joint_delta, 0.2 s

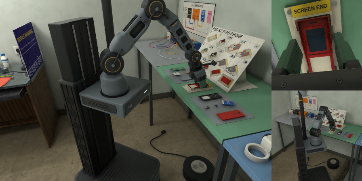R joints -43 37 107 1 15 -1, 432 348 33, 25 24 -94, 68 -74 -1, 56. Torso joints 523. Base. Camera 617 -696 540, -46 75 -48, 87 50 -6

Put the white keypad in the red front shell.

R500499500501500499507
